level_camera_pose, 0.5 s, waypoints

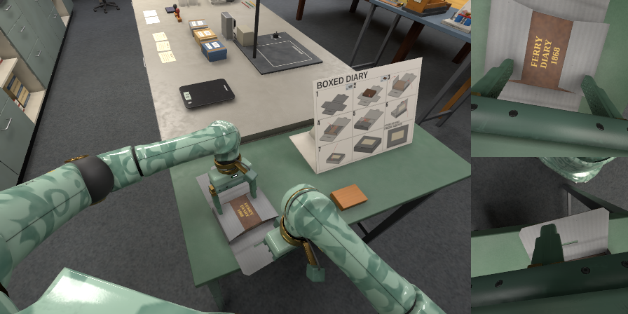R 115 564 171, -6 100 -4, -89 -7 -45, 0. L 4 570 312, 16 94 -31, -89 0 -47, 100. Base. Camera 610, 0 76 64, 100 0 0
R529641293494600496411493455000 L501642328516594469411500453100 B500500500

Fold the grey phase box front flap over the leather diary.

R528650288500600500412500453000 L501644328516594470411500454100
